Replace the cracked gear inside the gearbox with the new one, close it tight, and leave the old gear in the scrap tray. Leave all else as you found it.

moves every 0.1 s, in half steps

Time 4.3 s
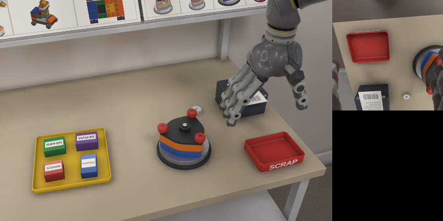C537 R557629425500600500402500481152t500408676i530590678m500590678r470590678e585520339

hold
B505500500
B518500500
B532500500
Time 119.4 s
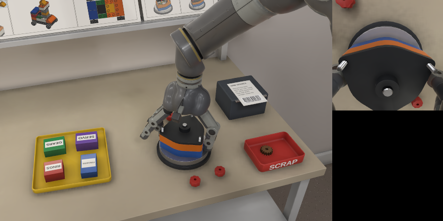C537 R511663436496600502407496536105t500432676i530599675m500560678r470605672e557534369

Rt500493500i500514491r500512492
Rt500498500i500515490r500515488
Ri500515489r500510492
R500496500i500512491r500509493
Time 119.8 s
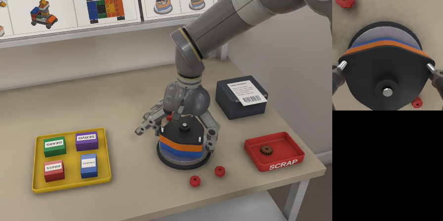C537 R511663436496600502407496536121t500426676i530614666m500570678r470617663e557534369

R500464500
R500426500i500503497
R502406500r500502498
R502410498500504500500t500503500i500502498m500496500r500502498
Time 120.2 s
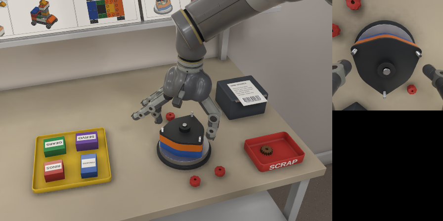C537 R511650436496600502407495536120t500427676i530621660m500570678r470622659e561529364

R502438494498522500500t500511500m500488500
R501472484498546498500t500512500m500487500
R503490478498568498500m500487500
R505494472498580498500t500506500m500487500
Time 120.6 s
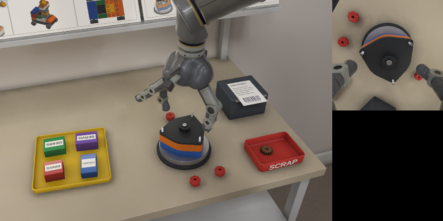C537 R512641433497600502418496557099t500437676i530622660m500559678r470622660e561525358

R507492472500584500500t500505500m500488500
R507494472500584500500t500506500m500488500
R505496472498586498500t500508500m500488500
R505498472498586498500t500509500m500488500
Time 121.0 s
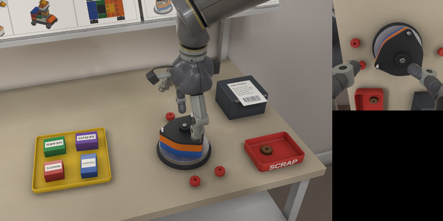C537 R513640426499600503479497598076t500444676i530622660m500542678r470622660e560523351

R507498472498586500500t500510500m500488500
R507498472498586500500t500512500m500490500
R507500472498586500500t500512500m500495500
R505502472500584500500t500512500m500497500
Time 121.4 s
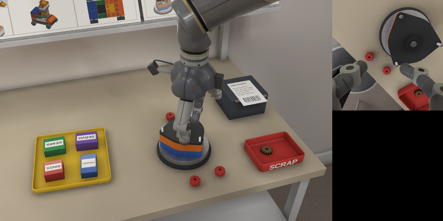C537 R514640420501600502544498590051t500456676i530622660m500530678r470622660e559521346

R507500472500584500500t500512500
R507500472498586500500t500501500m500497500
R507504472498586502500t500503499i500501499m500491498r500501499
R507506472500586502500t500502500i500503497m500500501r500503497
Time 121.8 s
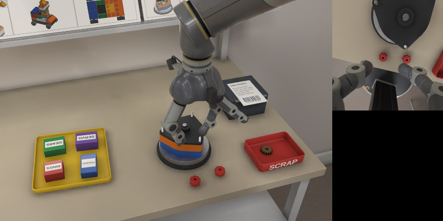C537 R516640414501600500590499544040t500463676i530622660m500526677r470621660e559520341

R506506470500586500500t500507499i500502498m500496499r500502498
R507506472500584500500t500502500i500504496m500504501r500504496e495496476
R505510476500574500500t500503500i500505496r500505496
R505514480500558500500
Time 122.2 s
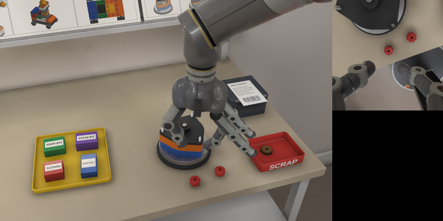C537 R517642407500600500598500482036t500467676i530622660m500527678r470622660e559519336

R503552490500534500500
R500590496i500501499r500501499
R498572500
R502526500500500502500
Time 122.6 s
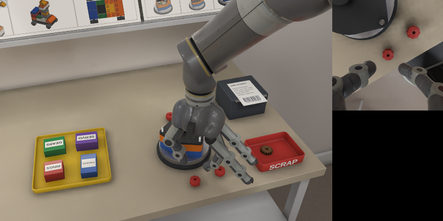C537 R517656406501600500594499467036t500469676i530625657m500528678r470625657e552522340

hold
hold
hold
hold
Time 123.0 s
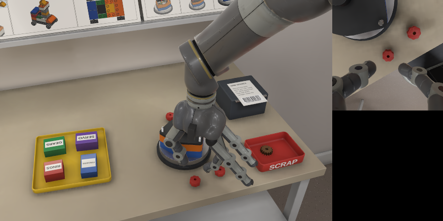C537 R517656406500600500594500467036t500469676i530625657m500528678r470625657e552522340

R502540500
R500578500
R500570500
R502538500
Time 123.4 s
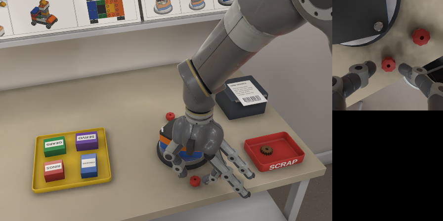C537 R517668406500600499594500467036t500469676i530625657m500528678r470625657e546526345

R504514498
R502504500
hold
Rt500504500m500496500
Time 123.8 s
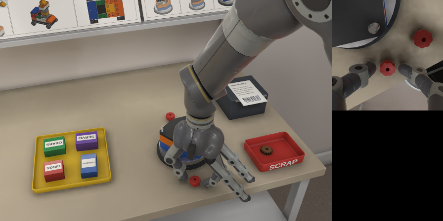C537 R518669406500600500594500467036t500469676i530625657m500528678r470625657e545527345

R500500500m500495500
Rt500504500m500495500
Rt500504500m500495500
Rt500504500m500495500
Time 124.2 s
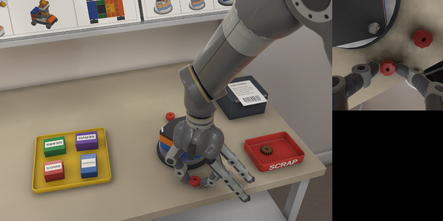C537 R518670406500600500594500467025t500474676i530625657m500522678r470625657e545527345

Rt500504500m500495500
Rt500504500m500495500
Rt500501500i500499501m500497499r500499501
Rt500504499i500495504m500492497r500495504
Ri500493506r500493506
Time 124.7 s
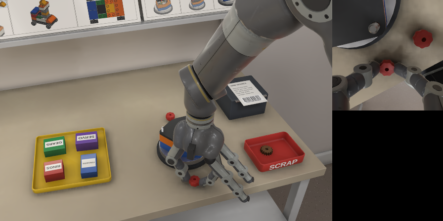C537 R518669406500600500594500467020t500476676i530622659m500519678r470622659e545527345

R500498500t500506498i500493506m500491497r500493506
R500486500i500492506r500492506
R500466500i500492506r500492506
R500434500i500492506r500492506
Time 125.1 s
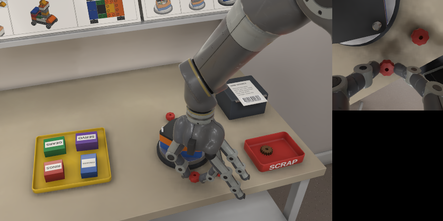C537 R518664406500600500594500467020t500476676i530613667m500519678r470613667e547526344

R500408500i500492505r500492505
R500396500
R500404500
R500442500i500496502r500496502
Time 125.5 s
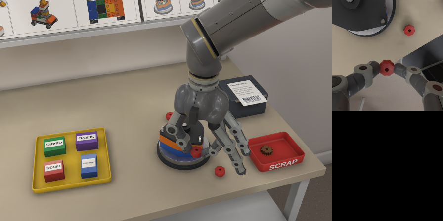C537 R518643406499600500594501467020t500476676i530606671m500519678r470606671e558519336

R500482500i500495502r500495502
hold
hold
R496494506500472498500
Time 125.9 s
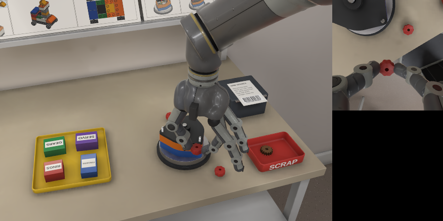C537 R518642406500600500595500470020t500476676i530601673m500519678r470601673e559518335

R489488515500444498500
R483490523500426500500
R481492525500412500500
R481492525500406500500
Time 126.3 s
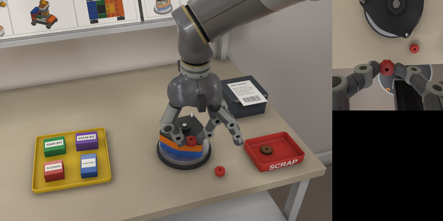C537 R514640411501600500595499530020t500476676i530601673m500519678r470601673e558519339

R479494527500406500500
R481496527500406500500
R481496525498408502500
R481496527500406502500
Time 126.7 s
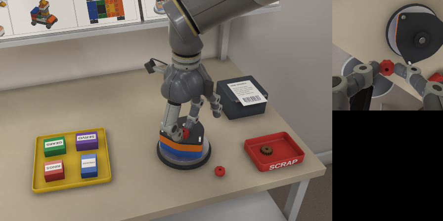C537 R509639417500600500552500586020t500476676i530601673m500519678r470601673e557521344

R481498527500406500500
R479500525500406500500
R479500527500406500500
R481502527500408500500
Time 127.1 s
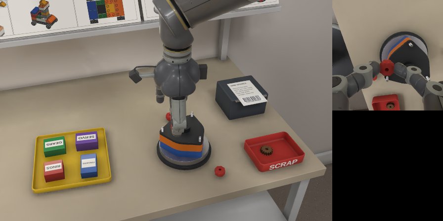C537 R505639423501600500481500598020t500476676i530601673m500519678r470601673e556524351

R481504525500406502500
R481504525500406502500
R481504527500408500500
R481508527500406500500
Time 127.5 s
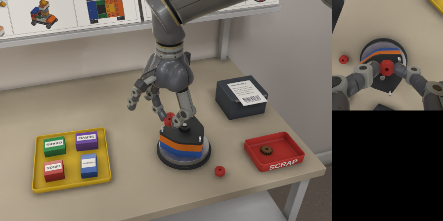C537 R501640429500600500421500561020t500476676i530601673m500519678r470601673e556528358

R481510525500408502500
R483510523500420502500
R487508519502438500500
R493506510502466500500
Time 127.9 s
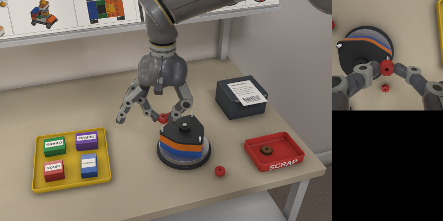C537 R497642433500600500401500510020t500476676i530601673m500519678r470601673e556531365

hold
hold
R500500498500500500500
hold
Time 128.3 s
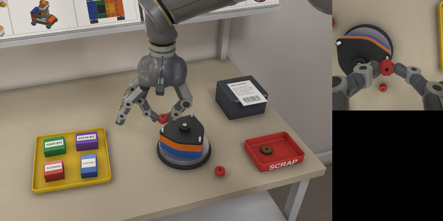C537 R497643433500600500400500509020t500476676i530601673m500519678r470601673e556532366

R500502500t500506498i500500501m500491497r500500501
R500512500t500510497i500498501m500486495r500498501
R498522500i500496502m500485495r500496502e488506503
R498522500i500495502r500495502
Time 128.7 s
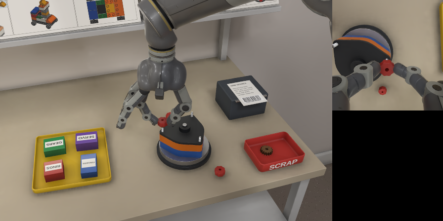C537 R497646433500600500400500509019t500477676i530598674m500519678r470598674e555532366

R500516500
R502516500
R500518500500506500500
R500512498500544500500
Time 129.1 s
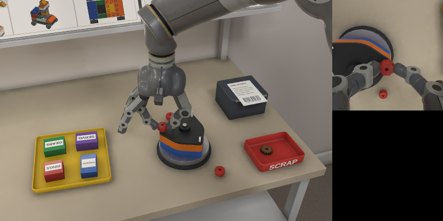C537 R497649433500600500401500515019t500476676i530596675m500518678r470596675e554534367

R500504500500586500500i500498501r500498501
R500502500500604500500
R500502500500606500500
R500502498500608500500
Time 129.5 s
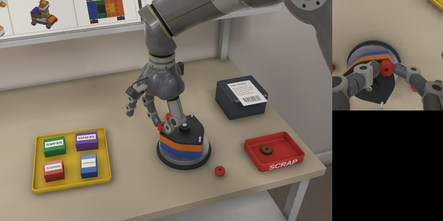C537 R497649433500600500441500581019t500476676i530595676m500518678r470595676e550534364

R500502498500608500500
R500502498500606500500
R500502498500598500500
R498502498500560500500
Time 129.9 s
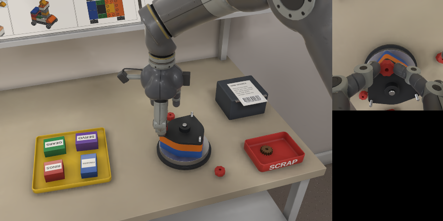C537 R497649434500600501512499599019t500476676i530595676m500519678r470594676e545534360

R498502496500520500500
hold
hold
R498502498498496500500t500507497m500489496
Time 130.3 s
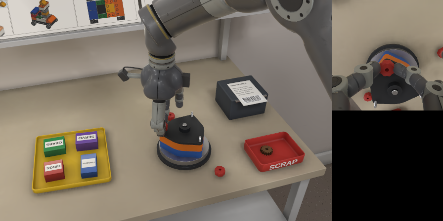C537 R497649434500600501516499599019t500477676i530595676m500519678r470594676e544534359

R498502498498492500500t500502499m500496499
R498502498498492500500t500499500m500501500
R498502496500492500500t500498500m500502500
R498502498500492500500t500497500m500503500
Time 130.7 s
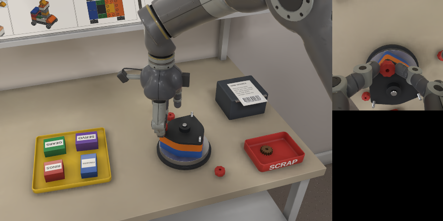C537 R497650433500600500511499599022t500475676i530595676m500521678r470594676e544534360

R500496498500492500500t500495500m500503500
R500472500t500494500i500514493m500508499r500514493
R502450504500494500500t500496500i500517491m500506499r500517491
R505454522500478500500i500517490m500504500r500517490
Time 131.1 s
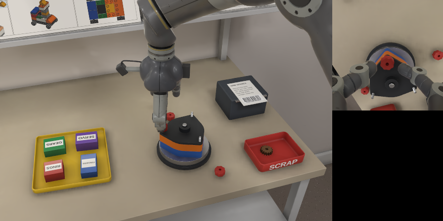C537 R497643434500600501504499600035t500470676i530608669m500528678r470608669e546532359

R506472542498456500500i500516489r500516489
R509486562498438500500i500513490r500513490
R512490572500426500500i500509492r500509492
R512494575500422500500i500505496r500505496
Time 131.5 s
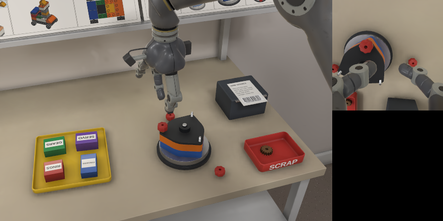C537 R499639448500600500456500590036t500469676i530622659m500529678r470622659e549536367

R512498577500422500500
R512506577500422500500i500501499r500501499
R512510574500424500500
R511516564500432502500i500500499r500500499
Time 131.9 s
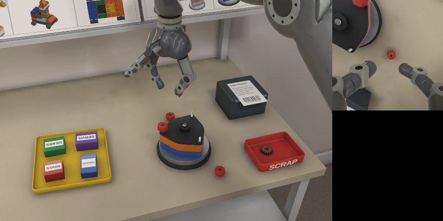C537 R501640462501600500417501555036t500469676i530622659m500529678r470622659e550547381

R509526550502446502500i500504496r500504496
R503562528502470500500i500505496r500505496
R501592510
R498568500
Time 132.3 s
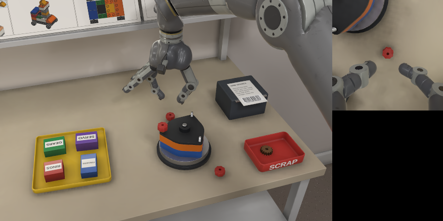C537 R503655470501600499405501532036t500469676i530624657m500529678r470624657e550556388

R500522498i500501499r500501499
hold
hold
R498542500
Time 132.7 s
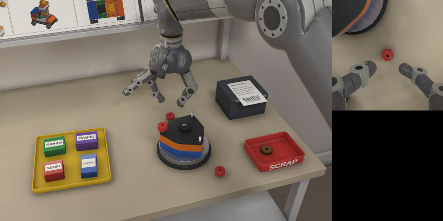C537 R502657470500600500405500532036t500469676i530625657m500529678r470625657e550556388

R498578498
R500572498
R500538498e492512502
R500512498e494504498
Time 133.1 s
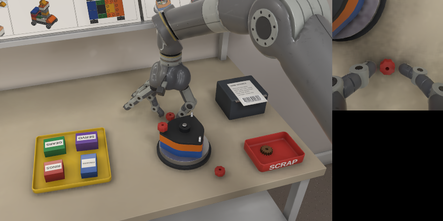C537 R502669469500600500405500532036t500469676i530625657m500529678r470625657e549561391

R500506498e498500498
hold
Rt500504500m500496500
Rt500505500m500495500
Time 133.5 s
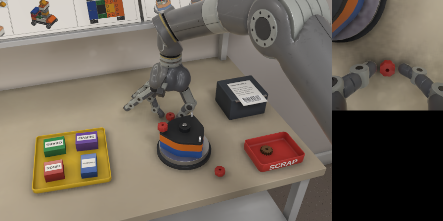C537 R502670469500600500405500532033t500471676i530625657m500527678r470625657e548561391

Rm500495500
Rt500505500m500495500
Rt500505500m500495500
Rt500505500m500495500
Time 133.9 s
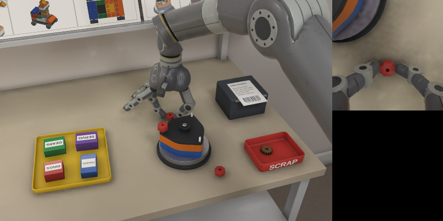C537 R502670469500600500405500532022t500476676i530625657m500522678r470625657e548561391

Rt500500501m500499500
Rt500502499i500498501m500495498r500498501
R500498500t500504498i500494505m500492497r500494505
R500486500i500493506r500493506
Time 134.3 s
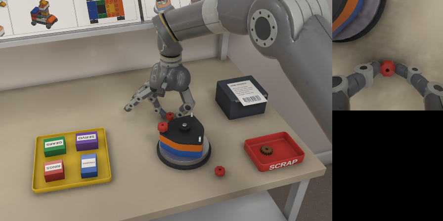C537 R502669469500600500405500532020t500477676i530621660m500520678r470621660e548561391

R500466500t500506499i500492506m500492498r500492506
R500434500t500505499i500492506r500492506
R500406502i500492506r500492506
R500394500i500492505r500492505
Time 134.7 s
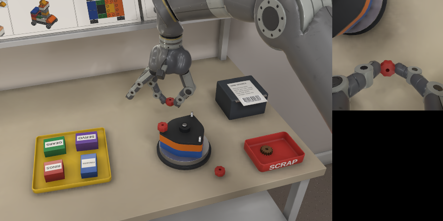C537 R502653469500600501405500532020t500477676i530611667m500520678r470611667e550556388

R500402500i500492505r500492505
R500440500i500493504r500493504
R502482500i500493504r500493504
hold
